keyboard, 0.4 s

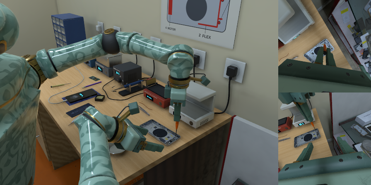R 27 447 549, 73 56 39, 48 -1 -88, 80. L 122 438 661, 0 100 0, -18 0 -98, 10. Base. Camera 529, -1 46 89, 100 2 0

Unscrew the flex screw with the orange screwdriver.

L> r1 q47 x10
